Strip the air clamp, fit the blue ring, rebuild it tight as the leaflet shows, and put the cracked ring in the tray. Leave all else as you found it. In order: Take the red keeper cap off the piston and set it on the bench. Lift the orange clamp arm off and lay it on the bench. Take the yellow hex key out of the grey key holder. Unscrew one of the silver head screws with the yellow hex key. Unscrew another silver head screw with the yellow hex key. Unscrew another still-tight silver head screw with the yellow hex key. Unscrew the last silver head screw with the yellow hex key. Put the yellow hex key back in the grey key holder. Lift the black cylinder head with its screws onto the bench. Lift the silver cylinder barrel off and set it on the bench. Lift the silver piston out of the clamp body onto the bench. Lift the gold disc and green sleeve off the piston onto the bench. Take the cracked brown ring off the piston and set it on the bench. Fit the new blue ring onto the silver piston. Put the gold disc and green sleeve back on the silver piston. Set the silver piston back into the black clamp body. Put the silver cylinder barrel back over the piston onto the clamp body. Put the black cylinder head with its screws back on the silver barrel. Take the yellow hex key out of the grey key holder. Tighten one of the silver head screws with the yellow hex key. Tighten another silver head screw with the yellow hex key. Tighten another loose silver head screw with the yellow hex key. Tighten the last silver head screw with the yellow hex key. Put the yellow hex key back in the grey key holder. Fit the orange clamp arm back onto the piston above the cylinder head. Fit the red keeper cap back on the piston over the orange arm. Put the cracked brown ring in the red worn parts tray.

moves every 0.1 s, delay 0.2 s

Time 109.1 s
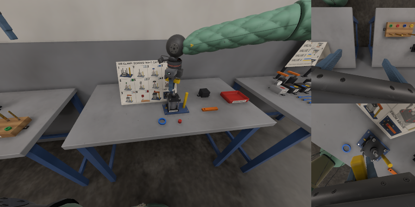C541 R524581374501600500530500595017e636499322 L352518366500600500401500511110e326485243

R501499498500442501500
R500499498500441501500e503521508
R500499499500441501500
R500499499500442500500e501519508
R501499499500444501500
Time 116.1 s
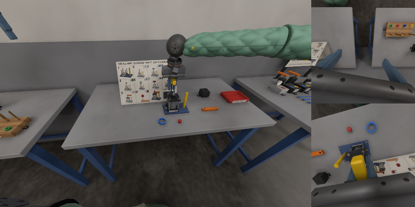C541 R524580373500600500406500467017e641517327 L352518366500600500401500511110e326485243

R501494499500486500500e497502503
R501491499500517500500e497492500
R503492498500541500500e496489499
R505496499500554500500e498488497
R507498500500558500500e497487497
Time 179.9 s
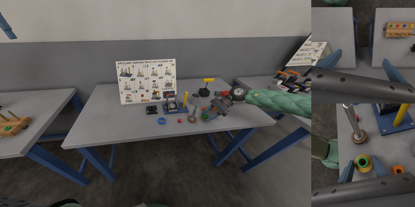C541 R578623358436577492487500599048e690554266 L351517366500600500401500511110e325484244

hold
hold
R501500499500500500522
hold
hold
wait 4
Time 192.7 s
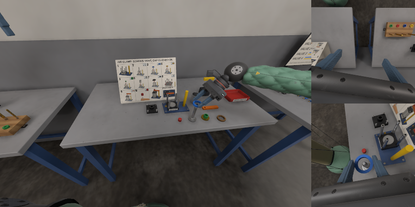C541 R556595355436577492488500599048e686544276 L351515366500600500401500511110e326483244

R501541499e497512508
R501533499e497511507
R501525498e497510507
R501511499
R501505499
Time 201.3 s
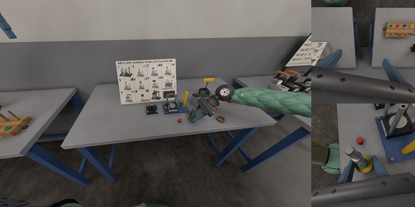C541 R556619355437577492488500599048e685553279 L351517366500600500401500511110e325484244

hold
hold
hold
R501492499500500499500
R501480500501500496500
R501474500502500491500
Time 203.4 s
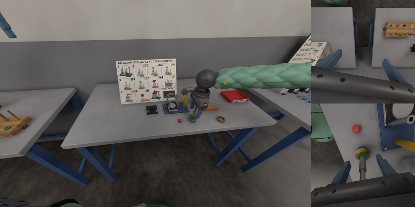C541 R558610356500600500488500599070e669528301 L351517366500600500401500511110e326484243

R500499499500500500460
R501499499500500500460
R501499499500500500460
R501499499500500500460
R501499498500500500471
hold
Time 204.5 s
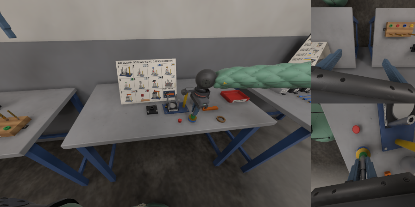C541 R558609355500600500488500599016e669527301 L351517366500600500401500511110e326484243

R491451508e488477506
R482452515e481477515
R475457524e474479524
R469466529e468482530
R466474532e464486533
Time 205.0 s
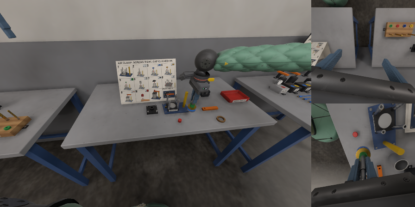C541 R551587362500600500488500599016e662516306 L351517366500600500401500511110e325484244

R464479533e460489535
R466492531e462495534
R469509527e465505533
R478526519e474513527
R491539509e486520519
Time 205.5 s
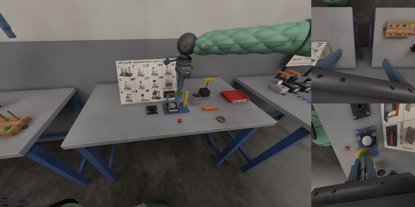C541 R533581379500600500488500599016e645511322 L352517365500600500401500511110e326484243

R500540501e495521512
R502534497500499501500e497519509
R502521497
R501507498
hold
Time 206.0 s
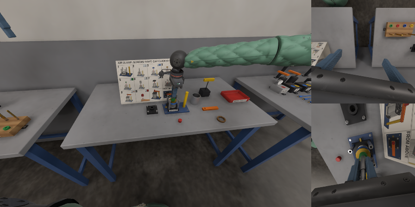C541 R530599381500600500487500599016e642519326 L352516365500600500401500511110e326484242

hold
hold
R502499499
R501500499
R501502499
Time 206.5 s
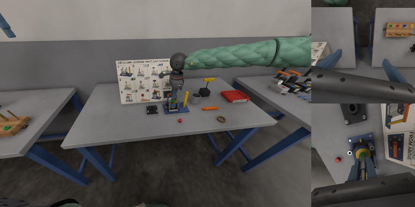C541 R530600381500600500487500599016e642520327 L352516365500600500401500511110e326484243

R501503499
hold
R501499498
hold
R501498498500501500500
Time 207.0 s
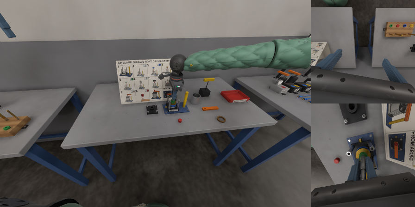C541 R530602382500600500487500599016e642520327 L352516365500600500401500511110e326484243

hold
R500498499500500500500
R500500499500500500540
R501500499500500500540
R501500499500500500540
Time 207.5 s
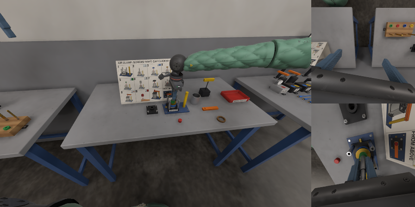C541 R530602382500600500488500599017e641520327 L352516365500600500401500511110e326484243

R501499499500500500540
R501498499500500500524
R501498499
hold
hold
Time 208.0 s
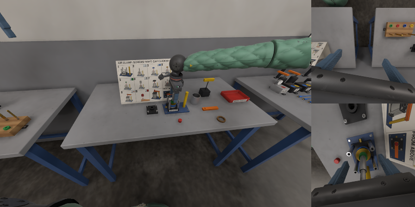C541 R530602382501600500488500599080e641520327 L352516365500600500401500511110e326484243

R501496499
R501484499
R501470499
R501459499e497482496
R503457499e498481495
R516466504e506489491
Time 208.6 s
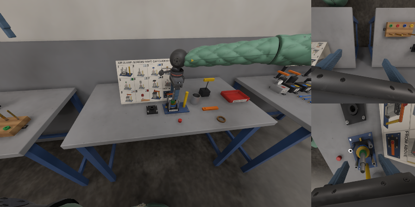C541 R530592382500600500488500599080e642516325 L352516365500600500401500511110e326484243

R531482509e515500488
R542498514e520509487
R544506515e520513488
R545512515e519515489
R545513515e518515489
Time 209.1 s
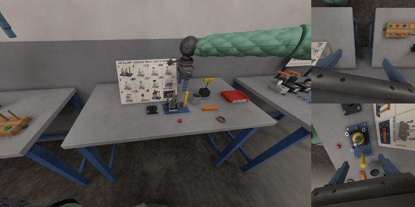C541 R545585387500600500488500599080e651515318 L352516366500600500401500511110e326484243

R544516515e516515490
R542518514e514516491
R539522513e512517493
R532526511e509519497
R521526506e504515501
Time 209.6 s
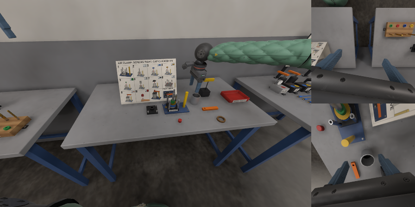C541 R568594395500600500488500599080e660522310 L351516366500600500401500511110e326484243

R511520503
R504510500
hold
hold
hold
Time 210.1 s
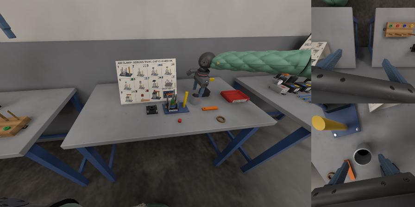C541 R573603397501600500488500599080e662527309 L351517365500600500401500511110e325484243

hold
hold
R501508499500500501500
R501516499
R502518499
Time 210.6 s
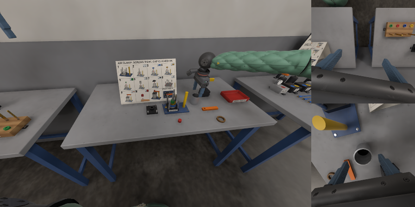C541 R573605397500600500488500599080e663528310 L351517366500600500401500511110e326484243

R501515499
R501510499
R501505499
hold
hold
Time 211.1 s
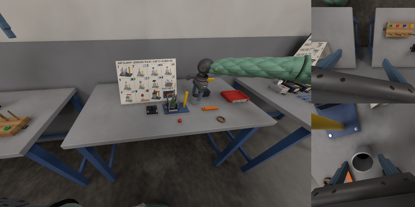C541 R574612397500600500488500599080e663531310 L351517365500600500401500511110e325484243

hold
R501499499500500500460
R501499499500500500460
R500499499500500500460
R500498499500500500460
R501498499500500500460
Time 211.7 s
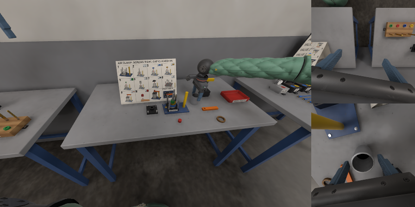C541 R574612397500600500488500599057e663532311 L351517366500600500401500511110e325484243

R501499499500500500490
R501495499501500500490
R501488499501500500490
R500476499e495488502
R497463499
R491454500
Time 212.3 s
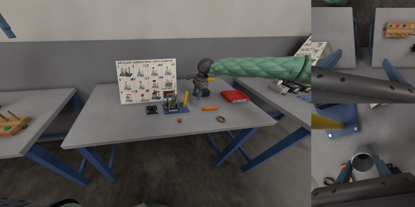C541 R574609397500600500488500599057e663529310 L351517365500600500401500511110e325484243

R484452501
R475457503
R467463504e475482520
R461468503e470481523
R460471499e471483521
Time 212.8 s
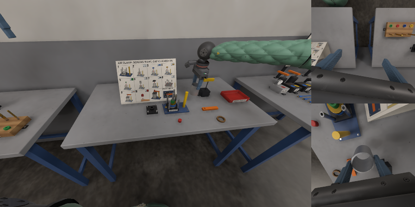C541 R565587399500600500488500599057e656519314 L351516366500600500401500511110e325484243

R459472491e474486518
R460471482e477485514
R464472475e481485510
R468475470e484484506
R472487468
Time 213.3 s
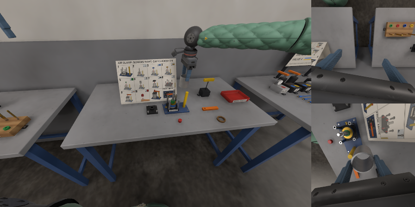C541 R543573395500600501488499599057e645509320 L352517365500600500401500511110e326484242

R475506471
R484525480
R493538490
R500543497e497519511
R501543499
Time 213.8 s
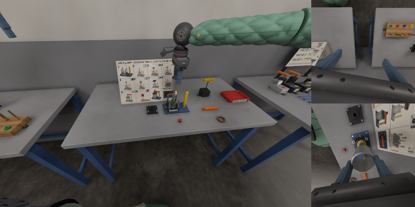C541 R531575382500600500488500599057e642509323 L352517366500600500401500511110e326484243

R501537499
R500529498
R500517498
hold
R501500499
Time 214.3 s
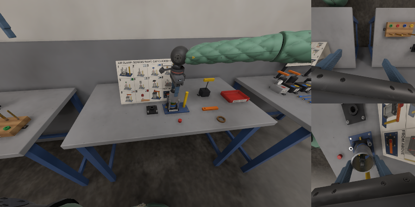C541 R530595382500600500488500599057e642517326 L352517365500600500401500511110e326484243

hold
hold
R501500499
R501501499
R501504498
R501506498
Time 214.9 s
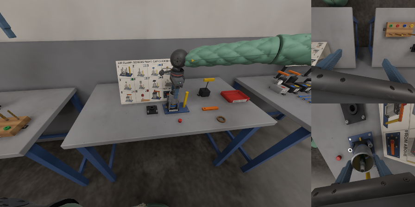C541 R531597382500600500488500599057e642518326 L352517365500600500401500511110e326484243

R501507499
R501506500
R501504499
hold
hold
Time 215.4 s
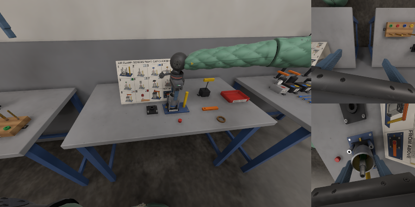C541 R531601382500600500488500599057e642520327 L352517365500600500401500511110e326484243

hold
hold
R501504499
R501510499e494505506
R501511499
R501507499
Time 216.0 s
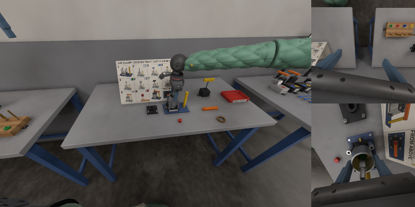C541 R531603382500600500488500599057e642521327 L352517365500600500401500511110e326484243

R501503499
hold
hold
R501500499500500500538
hold
hold
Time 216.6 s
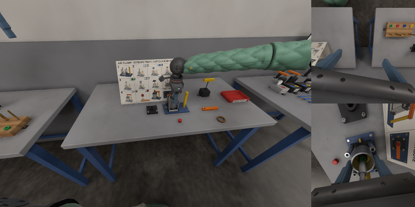C541 R531605382500600500488500599057e642522328 L352517365500600500401500511110e326484243

hold
hold
hold
R501490499
R501477499
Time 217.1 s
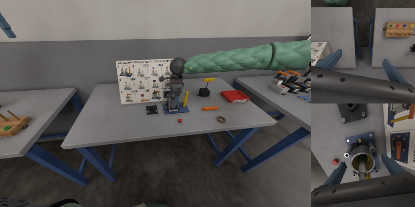C541 R531606382500600500488500599095e642522328 L352517365500600500401500511110e326484243

R493470498
R480474496e481487509
R467487495e471491517
R460506494e465501524
R457521493e463510527
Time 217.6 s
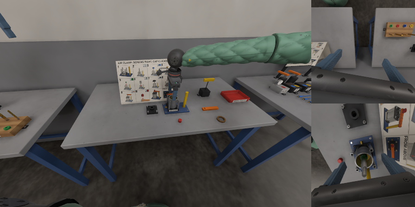C541 R523595381500600500488500599095e636515330 L351516365500600500401500511110e326484243

R458526493e461513527
R461527493e461515525
R464528494e463517523
R471527494e469518519
R481523496e478516514
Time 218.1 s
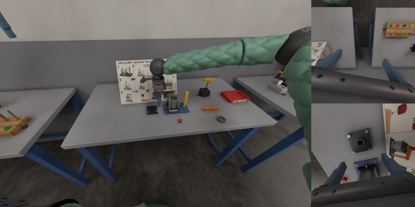C541 R501609378501600500488500599095e618521342 L352517365500600500401500511110e326484243

R491516498
hold
R501500498
hold
hold
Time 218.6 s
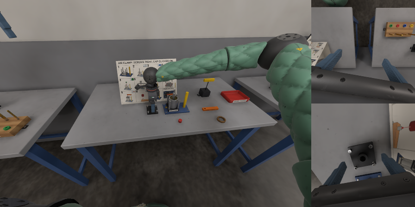C541 R496616377500600500488500599095e613525345 L352517365500600500401500511110e326484242

hold
R500508499
R500517499500499500500
R501519499
R501515500
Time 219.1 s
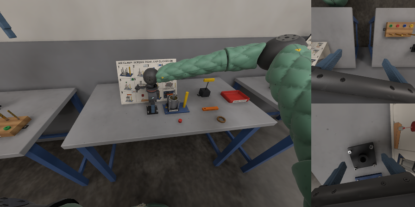C541 R496620377500600500487500599095e612527346 L352517365500600500401500511110e326484243

R501510499
R501506498
hold
R501499499
hold
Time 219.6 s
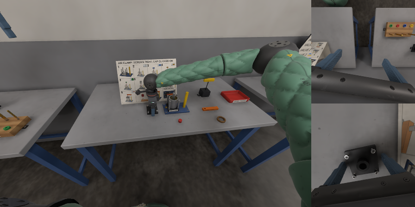C541 R496626377500600500487500599095e612530347 L352517365500600500401500511110e326484243

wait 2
R501499499500500500460
R501498499500500500460
R501498499500500500460
R500498499500500500460
R500499499500500500490
R501499499500500500490
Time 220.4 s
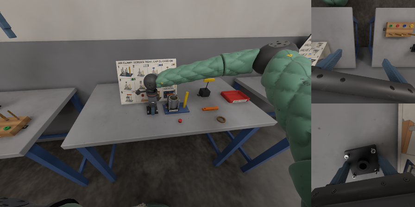C541 R496625377500600500487500599074e612530347 L352517365500600500401500511110e326484243

R501498499500500500490
R501492499
R501482499
R503466499e501484496
R505452499e504477493
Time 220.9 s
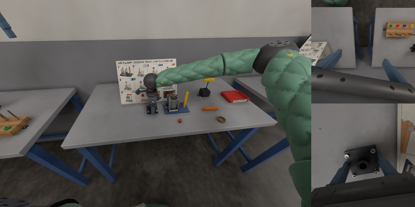C541 R496623377500600500487500599074e612529346 L352517365500600500401500511110e326484242

R510445500e509476490
R517445501e515477487
R525449502e519480485
R531452503e523483483
R539457504500501500500e528487480
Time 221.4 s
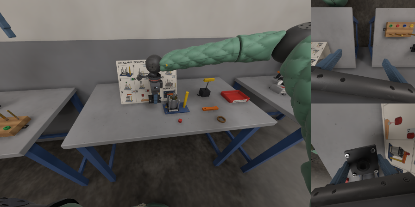C541 R504594378500600500487500599074e620515339 L352517365500600500401500511110e327484243

R544464504e532491478
R548471505e532496478
R548479506e531500479
R535497504e520506488
R521510502
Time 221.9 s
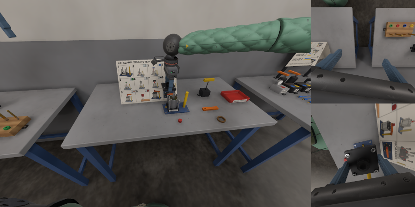C541 R525579381500600500488500599074e638510326 L352516365500600500401500511110e326484243

R508511500
hold
hold
R501498498
hold
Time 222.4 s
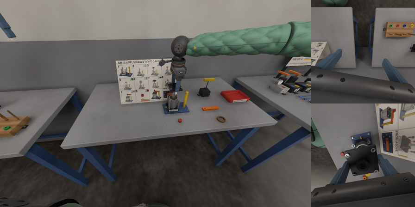C541 R530583382500600500488500599074e642512324 L351517365500600500401500511110e326484243

hold
hold
hold
hold
hold
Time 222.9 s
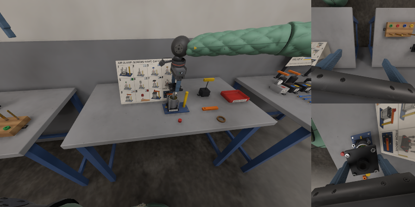C541 R530583382500600500488500599074e642512324 L352516365500600500401500511110e326484243

R501505498
R501512499
R501516499
R501514499
R501512498501499500500
R500508498
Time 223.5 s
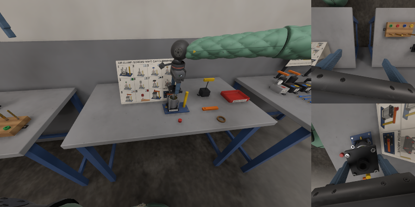C541 R530589382500600500488500599074e642515325 L352516365500600500401500511110e326484243

R500504499
hold
hold
hold
R501505499
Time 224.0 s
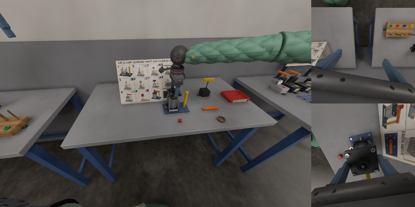C541 R530592382500600500487500599074e642517326 L352516365500600500401500511110e326484243

R501511499500500501500e497507505
R501515499e496508506
R501513499
R501511498500500500500
R501507499
R501503499
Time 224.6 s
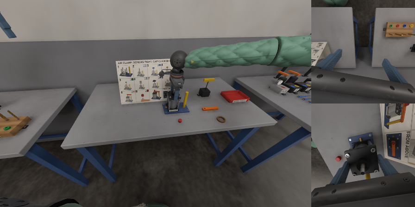C541 R530600382500600500487500599074e642520327 L352517365500600500401500511110e326484243

hold
hold
hold
R501500499500500500521
hold
hold
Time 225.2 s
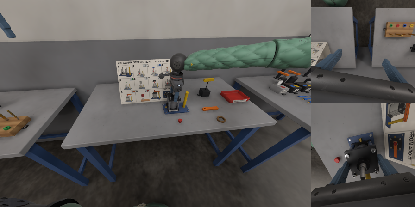C541 R530601382500600500487500599074e642520327 L352517365500600500401500511110e326484243

hold
R501488499
R501469499
R508461503e501485494
R522466511e507488490
